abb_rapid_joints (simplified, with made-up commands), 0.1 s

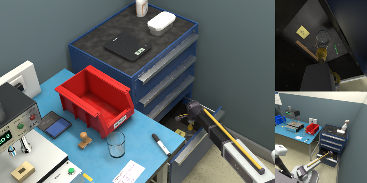R joints 29 79 125 125 0 -76 85, 689 -350 299, 5 -3 -100, -91 40 -6, 0. Torso joints 128. Camera -80 1001 2086, 48 -54 -69, -77 -64 -4
MoveAbsJ [28.7,79.3,124.8,124.8,-0.1,-75.8,85.2], v10, fine, tool0;
g_MoveTo 0.0;
Set_torso [127.8];

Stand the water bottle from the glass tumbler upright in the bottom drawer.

MoveAbsJ [28.7,79.7,124.7,124.7,-0.1,-76.1,85.1], v200, fine, tool0;
Set_torso [100.8];
